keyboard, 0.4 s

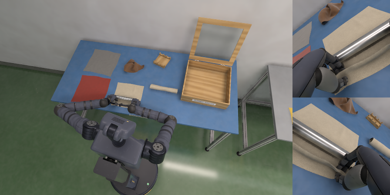R -165 1477 701, -10 99 6, 23 -3 97, 6, tips 16 37 123, 21 58 125, 4 59 124, -12 54 121, -27 56 109. L -330 1477 737, 10 99 0, -22 3 -98, 7, tips 16 -36 123, 21 -58 125, 4 -59 124, -13 -53 122, -27 -56 110. Base. Camera 2341, -3 88 47, 100 4 0

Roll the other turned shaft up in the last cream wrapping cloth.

R> r1 x6 thumb 2 25 -11 index -1 -14 -5 middle 0 -9 -2 ring 0 -1 0 little 0 -1 0 L> r1 x7 thumb 4 -26 -11 index -1 14 -5 middle 0 8 -3 ring 0 1 0 little 0 1 0
